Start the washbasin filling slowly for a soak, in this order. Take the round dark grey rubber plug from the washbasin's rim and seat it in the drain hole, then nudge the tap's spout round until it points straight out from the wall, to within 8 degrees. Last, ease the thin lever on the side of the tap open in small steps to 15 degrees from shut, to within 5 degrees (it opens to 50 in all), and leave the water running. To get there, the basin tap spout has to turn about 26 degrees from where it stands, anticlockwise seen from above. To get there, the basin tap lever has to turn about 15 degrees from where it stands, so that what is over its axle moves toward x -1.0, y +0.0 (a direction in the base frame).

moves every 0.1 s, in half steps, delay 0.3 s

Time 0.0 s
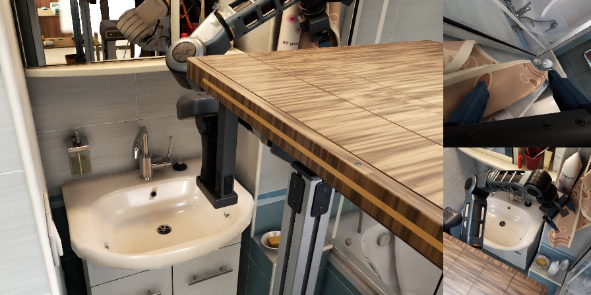C527 R576560527537585537512535407094e484559478

R502498498
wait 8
Re498498500
hold
R502496498
hold
hold
hold
hold
hold
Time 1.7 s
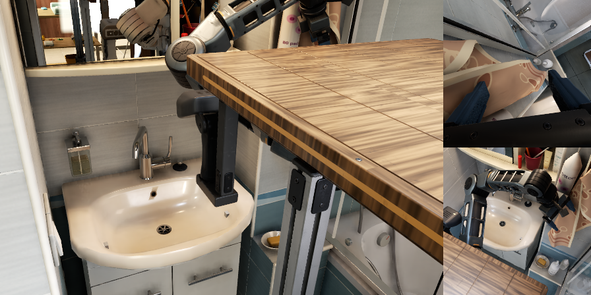C527 R576560527537585537512535407094e484559478

R521500471504508499500
R543504440509520496496
R561510416513530495500
R568516404513536493494
R571522400512540489500
R570524402514544487497
R558522415513546483500e516576538
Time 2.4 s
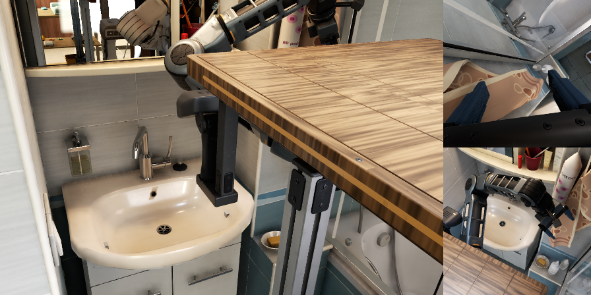C527 R585562514546581537499542409088e484562479

R547520431510548480500e518594537
R532518447509548476500
R516516458507544472495
R498510468506540468500
R484506473503538465500
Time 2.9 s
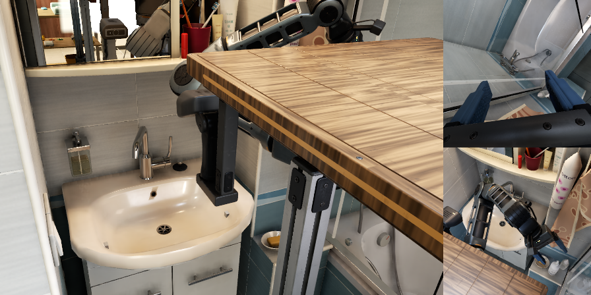C527 R600568492569569522471555422085e487583487

R469502478502532459500
R459500480501526455495
R448498484501518453500
R441494490498512451500
R436490495496504450500
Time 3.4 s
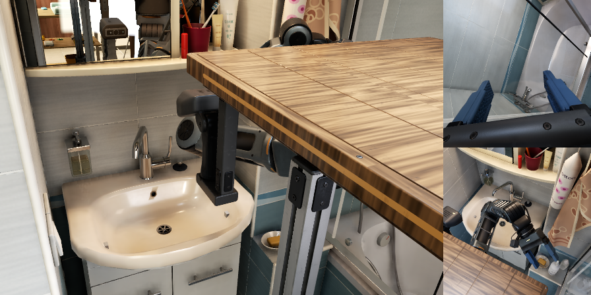C527 R596570484592540497468569435076e492624481

R433488501496498450495
R434486507494492450500
R435482513494488452497
R438482519494486452500
R442482526494484452500
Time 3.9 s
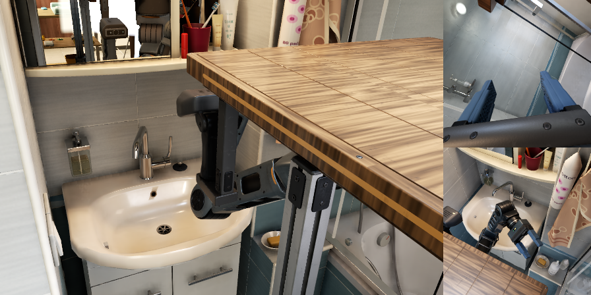C527 R579568483599494492499576435070e505658460

R443482532494480452500
R444484536495478454495
R443486542495478454500
R442488546495476454500
R444488548493476455500
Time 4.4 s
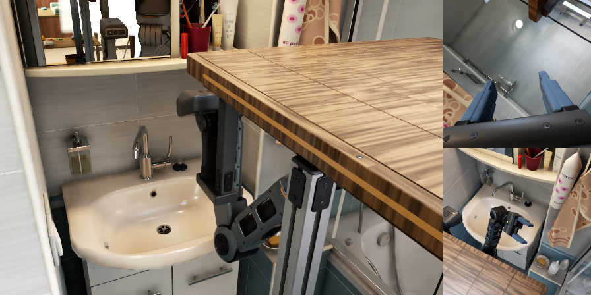C527 R562564490587451508542563435063e522674446

R444490548493474455495
R443494552493472456500
R444496556491472457500
R447498560489472457500
R447502562488470460495
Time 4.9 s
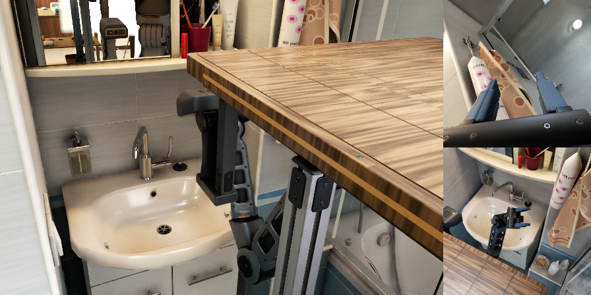C527 R548562502559424527574537444057e534680440

R450508563486470460500
R452514563484470462500
R460520553484474471500
R468524541485480478500
R473524536486484480500e485500495
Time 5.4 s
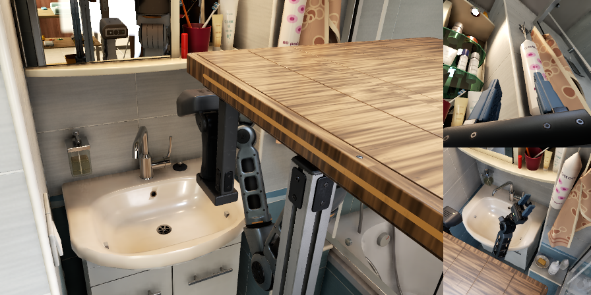C527 R531564521512413548595496468052e544683438

R473528536484484481495e463498489
R464542542480480480500e462496485
R461558549475480479493e480498490
R456570554469480478500
R451584559463480477497
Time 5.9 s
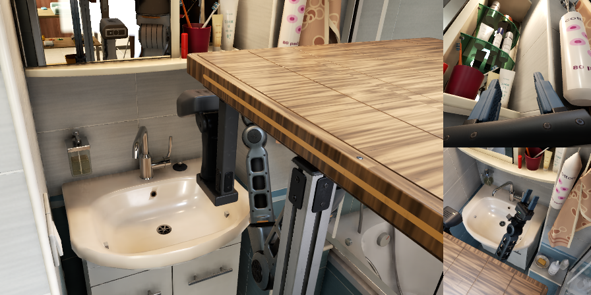C527 R523570531488420559596475486052e541683437

R449588559459480478500
R450584557455482479500
R451576551453484481500
R454572546453486481496
R459570539451488481500
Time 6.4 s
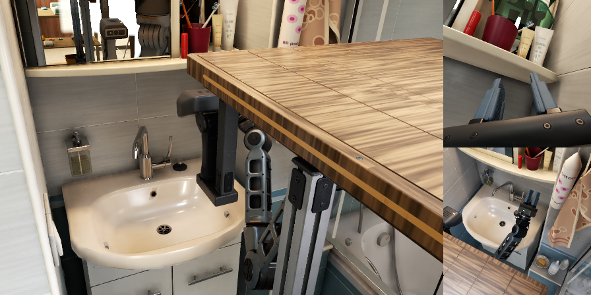C527 R510591547461446575589456515042e536682436

R463566530452490483500
R466566521450492486500
R466566513450492486500
R470566502450494484500
R472568493450496484500
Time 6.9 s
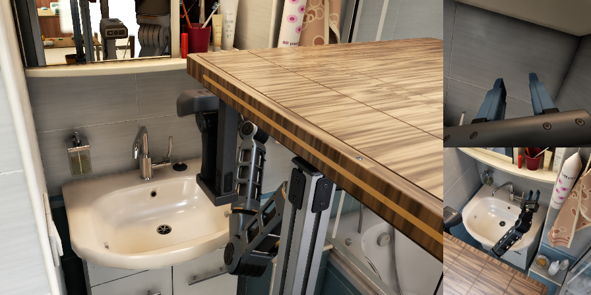C527 R497613559445494583577457548038e520675444

R474568483450498486500
R476568474450498486500
R479572468450500484500
R480572463450502484500
R474580473452502485500
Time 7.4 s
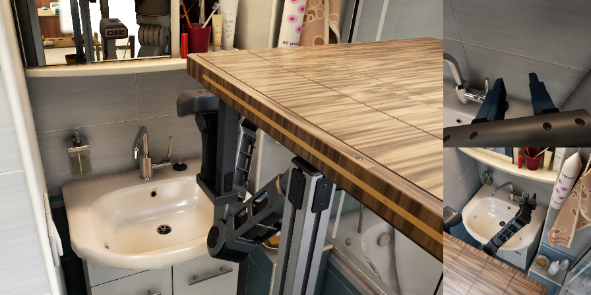C527 R489633558444538573570475567038e510668448

R468588492454502487500
R460588526465502489500
R457578560482502493500
R464560564493502497500
R476540552
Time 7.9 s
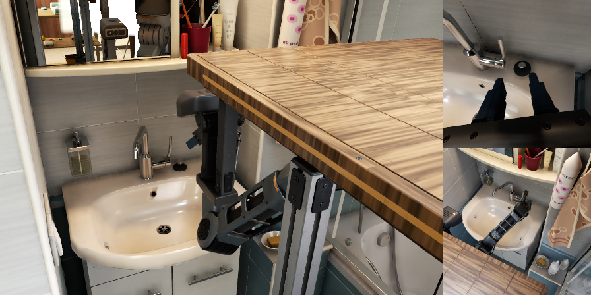C527 R481656554452573549569497572038e504663452

R486518531
R497504513502500500500
hold
hold
hold
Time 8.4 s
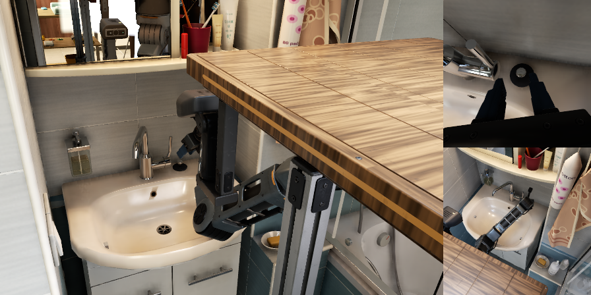C527 R474668566454577545570500571038e503659457

hold
hold
R504494499
R504492499
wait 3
R502498498
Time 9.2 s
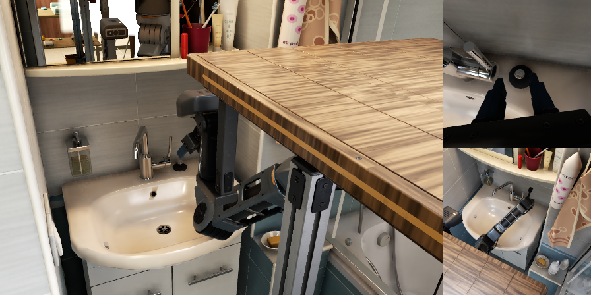C527 R474668566454577545570500571038e503659457

Re502496500
Re504492497
Re505488497
Re507486494
R500498500e509482494
Re511478494
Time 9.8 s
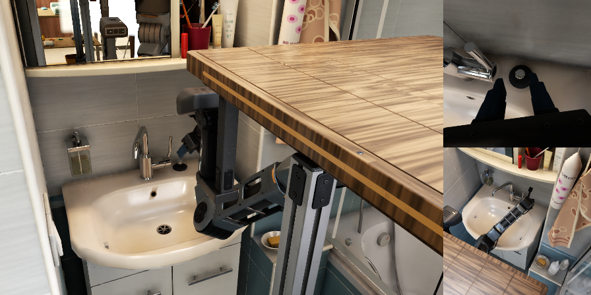C527 R474668566454577545570500571038e503657457

R502498498e511476492
Re511474492
Re511472492
Re513470493
Re513468493
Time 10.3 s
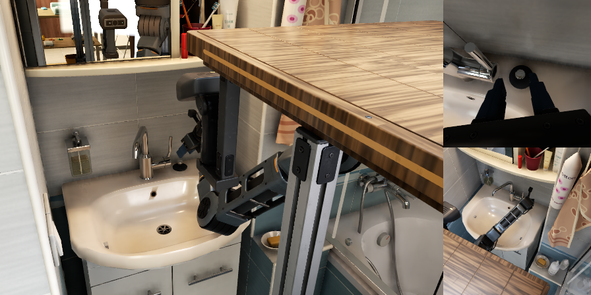C527 R474668566454577545570500571038e506651455

Re513468493
Re511468494
Re509468496
Re509468496
Re509468496
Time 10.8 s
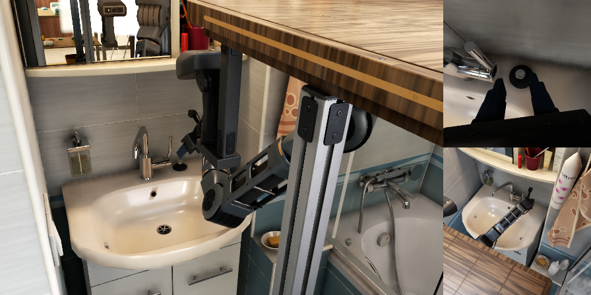C527 R474668566454577545570499571038e509643452

Re508470498
Re506476499
R502494500e506480501
Re504484501
hold
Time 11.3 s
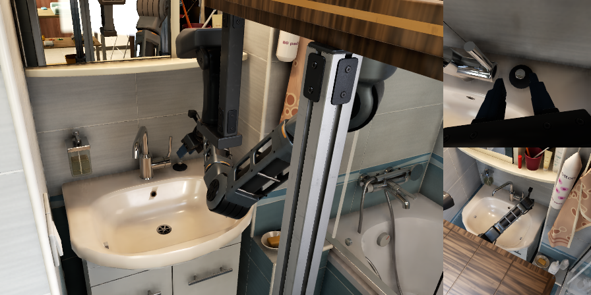C527 R474668566454577545570500571038e511636451

hold
hold
hold
R499512504
R496530509498500500500
R491540514
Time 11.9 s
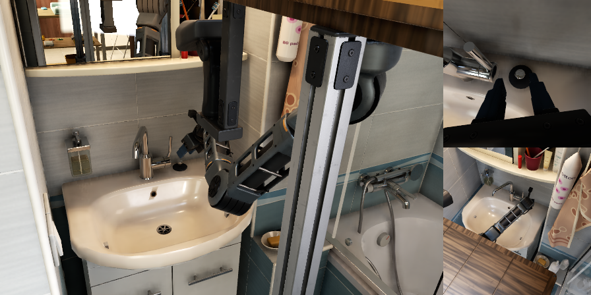C527 R474668566454577545570499571038e512633451

R485540517
R484536520
R483528518
R488518511
R493508506
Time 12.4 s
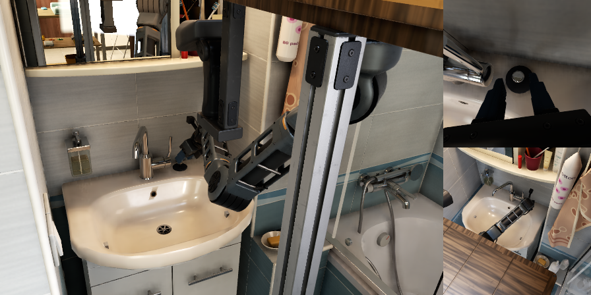C527 R472678570454577544570500572038e511631456

R498502502
hold
hold
R502496498500500500462
hold
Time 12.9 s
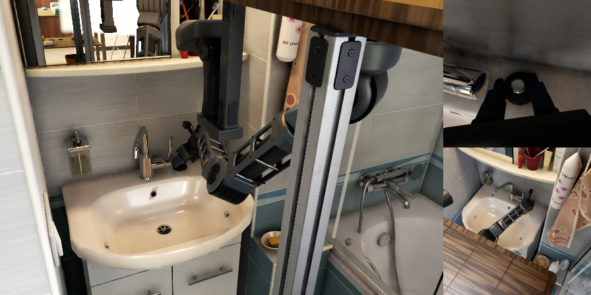C527 R469682573454577545570500572038e511629458

hold
hold
hold
R502496500
hold
hold
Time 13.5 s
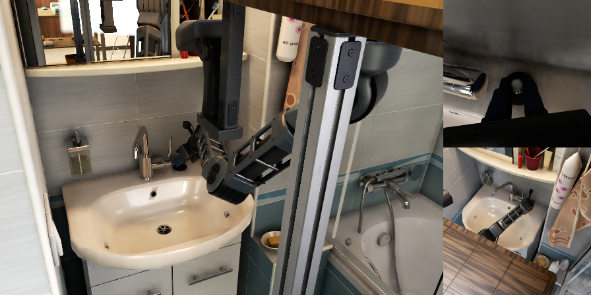C527 R469682573454577544570500572020e511629458

R508482490
R518468480
R525460460502498502500
R527458443502496502500
R523472424500492500500
R519490412498490500500
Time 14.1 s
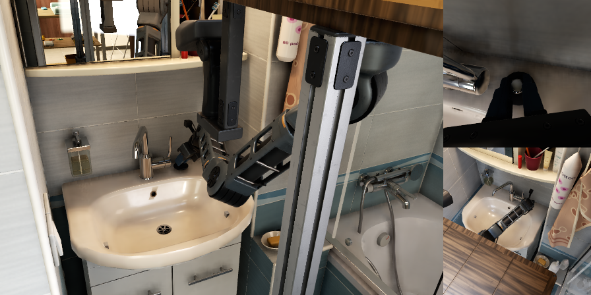C527 R471678570454577545570500571020e512633453

R517506405500490500500
R515518401500488502500
R511540406498486502500
R510560416498486500500
R504576432500486500500
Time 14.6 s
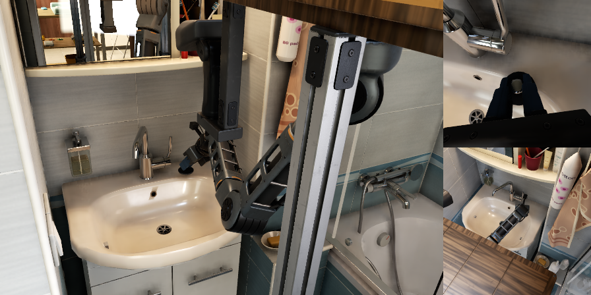C527 R477675548451576542565499576020e527645435

R503582444500486500500
R504570458500490500500
R504548471500494500500
R503524483500496500500
hold
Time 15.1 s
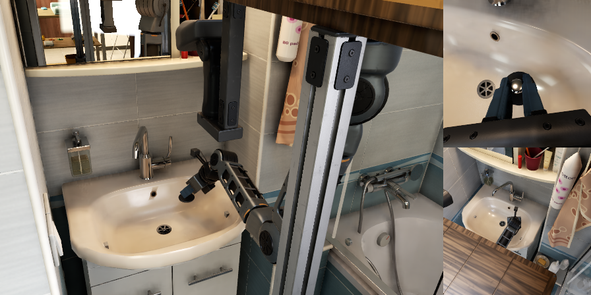C527 R478691531446576536555500583020e545650427

hold
hold
R483498487
R462502473498500500500
R445504460
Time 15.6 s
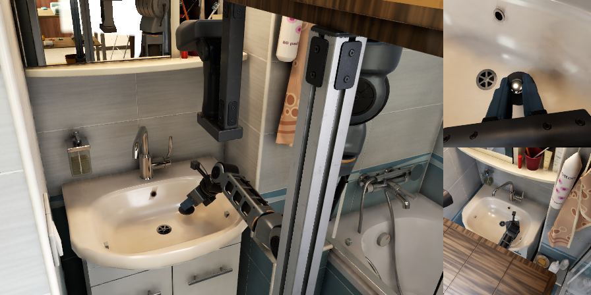C527 R479698527445576534553500585020e550651426

R436506454
R438516456
R448528464
R472536481
R489540494
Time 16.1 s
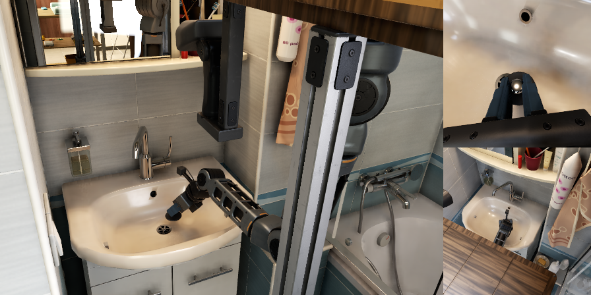C527 R466700519445577534553500585020e549651425

R500534500
R502524500
R502518500
R502518500
R504522497
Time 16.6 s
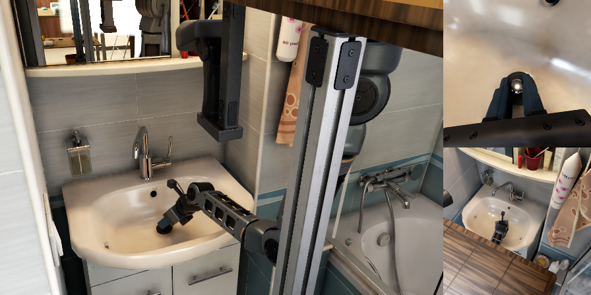C527 R460711516445576534553500585020e546651425

R504526497
R504528497
hold
hold
R504510497
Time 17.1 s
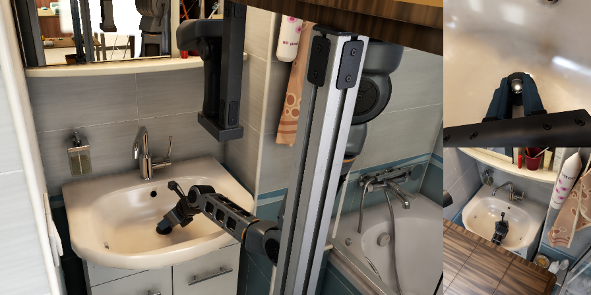C527 R460711516443575535553500585020e546651425

R504496497
R504492497
hold
hold
R502494500
R500494500500500500520
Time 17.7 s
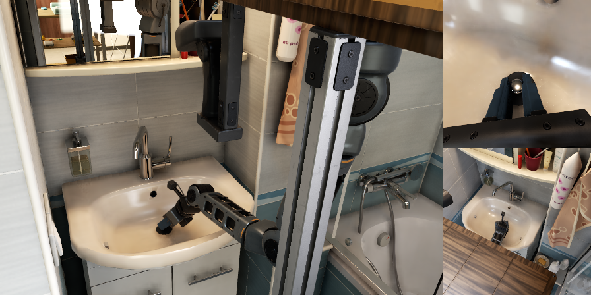C527 R460711516445576534553500585020e545651425

hold
hold
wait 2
R502500498
hold
hold
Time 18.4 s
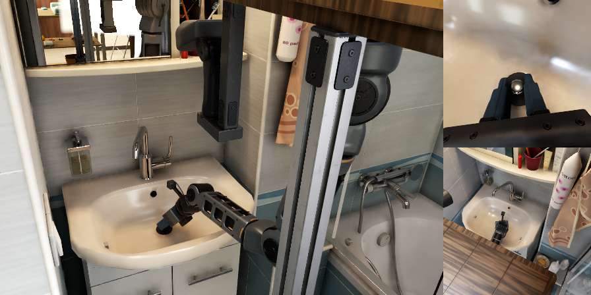C527 R460711516445576534553500585029e545651425

R502492498
R503472495
R502448489
R492422481500504502503
R481412475500508502507
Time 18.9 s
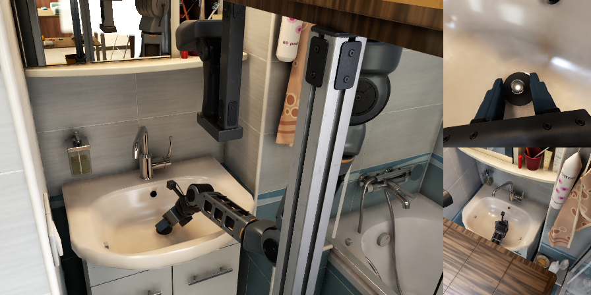C527 R460711516445576534553500585040e545651425

R482432481500508502500
R487464488500504502500
R493480493500504502500
R493482493
R493480493502502502500
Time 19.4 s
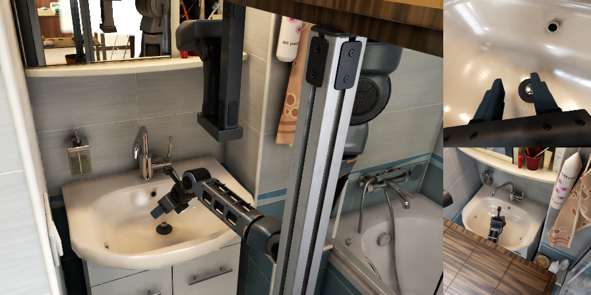C527 R457693511446576536556501583047e549651424

R493480493502504502500
R494482493
R493482493500502500500
R491478494500504502500
R491476496502504502500e485494489
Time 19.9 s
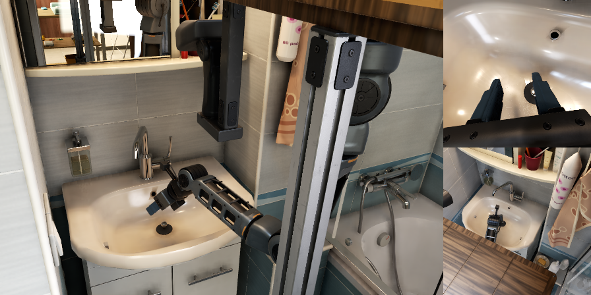C527 R454689510446575539559500580047e549651423

R493480495e478494480
R485470485500506502505e465494468
R472440475503512504500e440492445
R461410471505518505508e409480423
R467396476505520503500e386464411
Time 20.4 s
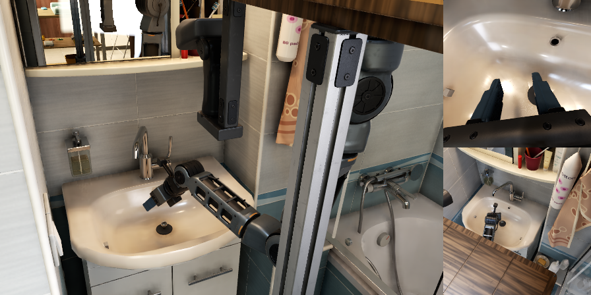C527 R452684509447574541561500579047e547650422

R480390490505520503509e376448413
R498390509505516505500e375438426
R508400529505514503500e379430449
R503418546505512503500e384426481
R489438557502508502500e391424504
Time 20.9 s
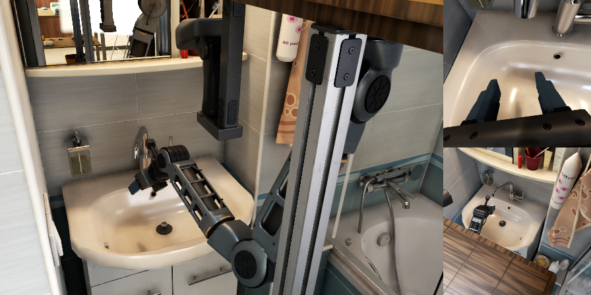C527 R444660504451570552573501568056e516640398

R475466558502504502500e415440523
R469486549
R477496535
R486496521
R494496509
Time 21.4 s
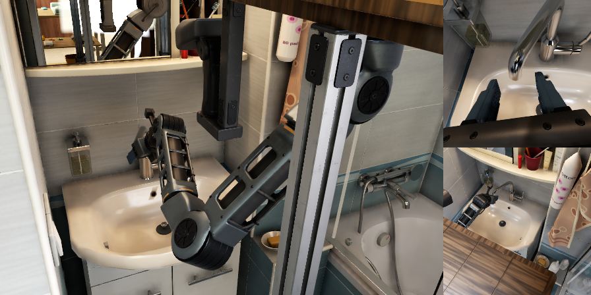C527 R442645515454569556578501563056e494625398

hold
hold
R512496500500498500500
R523498503500494500500
R532498508500490500500
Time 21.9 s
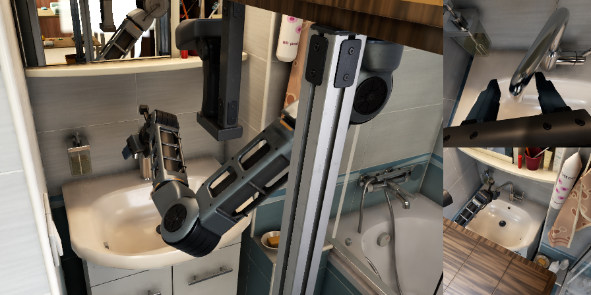C527 R438645521454568557578500563056e490622403

R537498509500488500500
R539496510500490500500
R542498514502490500500
R539498512502490500500
R537498513502490500500
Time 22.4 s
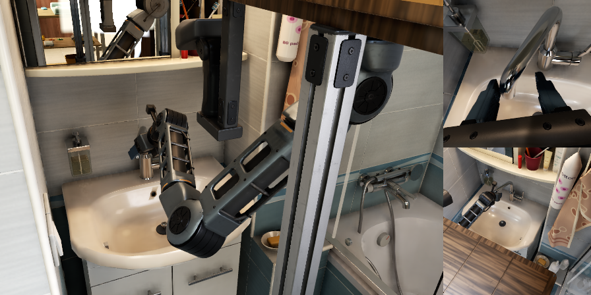C527 R445645522450569553573501569056e494626406

R533498512500490500500
R531498510500492500500
R524496507500494500500
R517496503
R511496502
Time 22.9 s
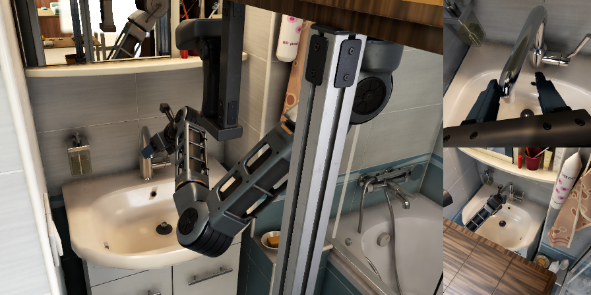C527 R454645525445568548566500575056e498630411

hold
hold
hold
R506496480502498500500
R514496458e532520469
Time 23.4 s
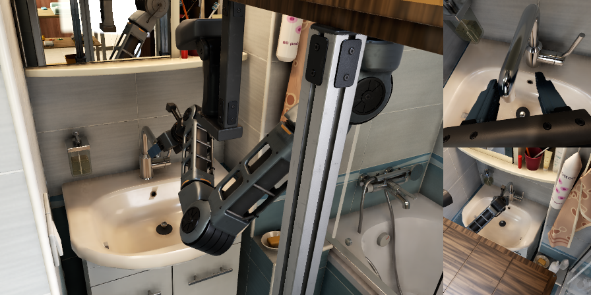C527 R456645526444569547564500577056e498631413

R531492443e542526457
R550488443500500500491
R571492475498506498500
R585498517495512497483
R583504555495514495500e501504547
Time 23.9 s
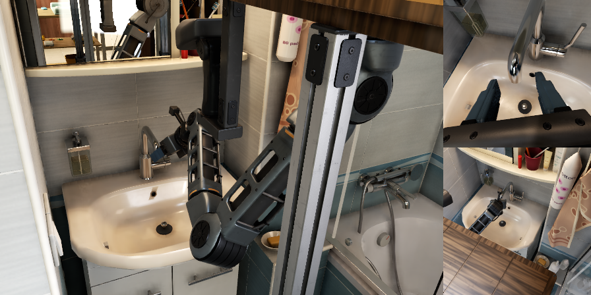C527 R461645517444568547564499577056e504634407

R567506576495514495480e489498568
R532508589495512495500e472486581
R497508596495508495500
R472506595497504496500
R460506594497502496500
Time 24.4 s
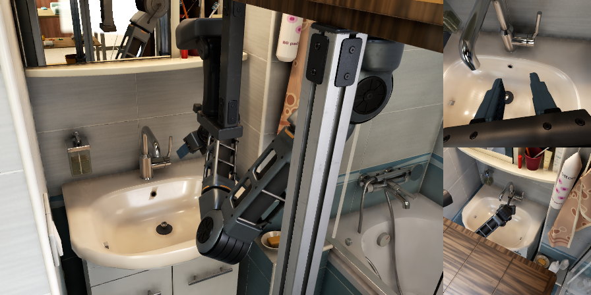C527 R479646530452572550572500569036e505635417

R453506591
R452506587500500498500
R461504571500500498500
R474500550500500498500
R485496526
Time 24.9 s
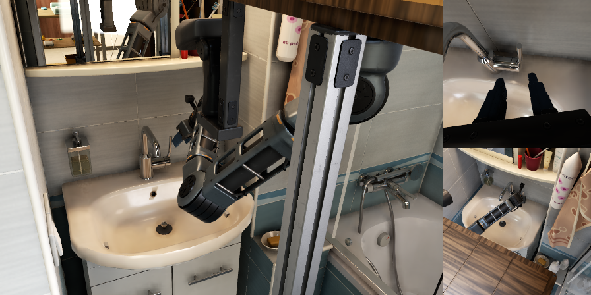C527 R471649553455576548573500568036e495626435

hold
R500496498
hold
hold
hold
